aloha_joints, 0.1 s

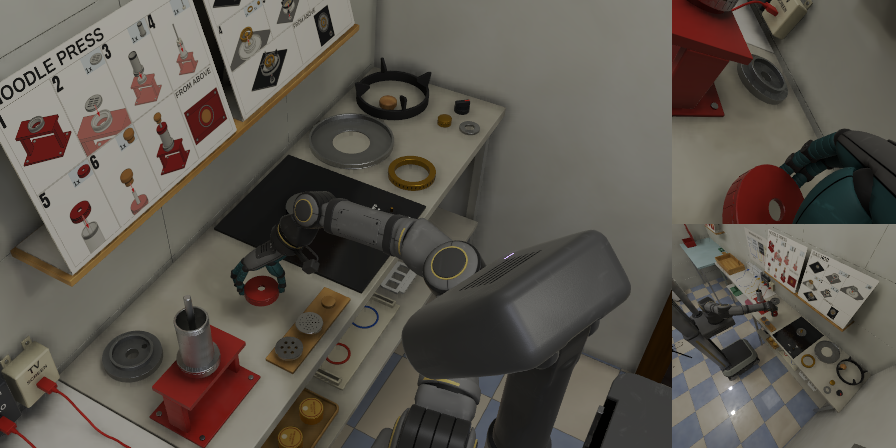R joints -100 -72 -110 77 -36 50 -55, 516 -257 81, 0 0 -100, 86 51 0, 60, tips 12 3 104, 18 76 105, 3 76 105. Torso joints 537. Base. Camera -104 538 1186, 36 -63 -69, -87 -50 0
[-1.745, -1.248, -1.917, 1.341, -0.635, 0.874, -0.954, 0.75, 0.012, 0.003, 0.104, 0.018, 0.076, 0.105, 0.003, 0.076, 0.105, 0.537, 0.000, 0.000, 0.000]

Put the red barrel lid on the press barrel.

[-1.749, -1.200, -1.810, 1.326, -0.589, 1.065, -1.056, 0.56, 0.013, 0.018, 0.104, 0.018, 0.067, 0.105, 0.004, 0.071, 0.105, 0.537, 0.000, 0.000, 0.000]
